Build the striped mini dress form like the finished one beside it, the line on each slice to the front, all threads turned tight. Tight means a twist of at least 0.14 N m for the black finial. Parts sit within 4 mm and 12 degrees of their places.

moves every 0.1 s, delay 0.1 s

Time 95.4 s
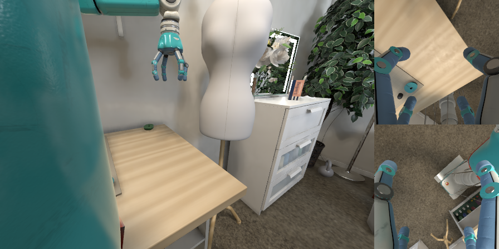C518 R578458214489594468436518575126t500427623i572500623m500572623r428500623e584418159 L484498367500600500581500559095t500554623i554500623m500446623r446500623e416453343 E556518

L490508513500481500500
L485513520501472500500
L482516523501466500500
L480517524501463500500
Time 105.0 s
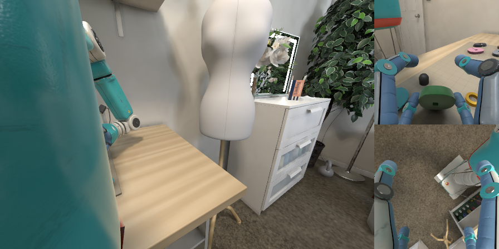C518 R578458214489594468436518575126t500427623i572500623m500572623r428500623e584418160 L421545325471506405431429517070t500541623i541500623m500457623r457500623e422477351 E556518

L500501500510500497500
L500500500509500497500
L500500500509500497500r526500494
L500501500510500497500m500525494
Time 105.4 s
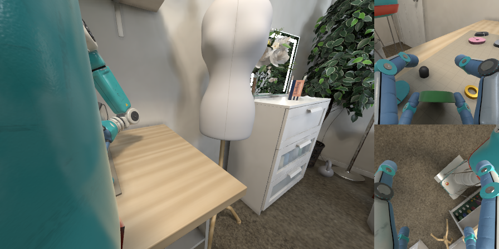C518 R578458214489594468436518575126t500427623i572500623m500572623r428500623e584418160 L421546326471520406428431507070t500541623i541500623m500458623r457500623e419471349 E556518

L500501500510500497500
L499501499509500497500m500526494
L499501499509500497500r527500493
L500502500509500497500
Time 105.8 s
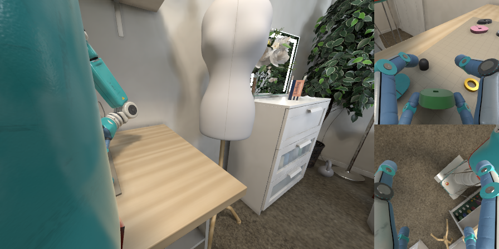C518 R578458214489594468436518575126t500427623i572500623m500572623r428500623e584418159 L421547326472534410426433498070t500541623i541500623m500458623r457500623e414466346 E556518

L500502500509500497500
L499502499509500497500r527500493
L499502498509500497500m500526494
L499502499509500497500
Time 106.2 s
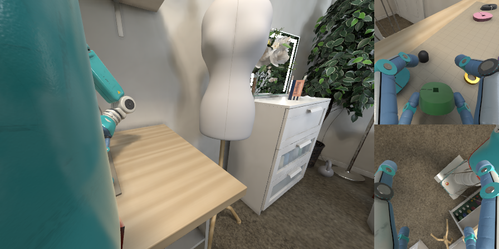C518 R578458214489594468436518575126t500427623i572500623m500572623r428500623e584418159 L421548326474546415423437489070t500541623i541500623m500458623r458500623e410462343 E556518

L499502499509500497500r528500493
L499502498509500497500m500527494
L499502498509500497500
L499503499510500497500
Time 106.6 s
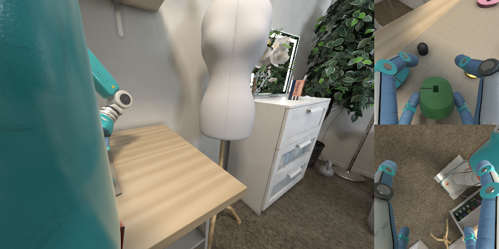C518 R578458214489594468436518575126t500427623i572500623m500572623r428500623e584418159 L421549327476558422420443481070t500541623i541500623m500458623r458500623e406459339 E556518

L499503499510500497500
L500503499509500497500
L500503499508500497500
L500503499509500497500m500528493r528500492
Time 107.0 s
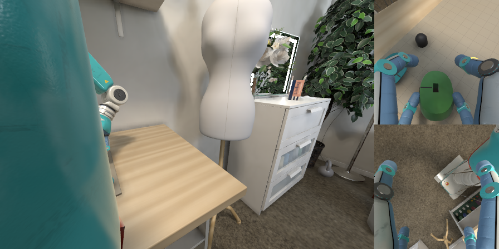C518 R578458214489594468436518575126t500427623i572500623m500572623r428500623e584418159 L421551327479571432417450473070t500541623i541500623m500458623r458500623e402455333 E556518

L499503499509500498500
L499503499509500498500
L499503499509499497500r529500492
L500503498509499497500e491496488
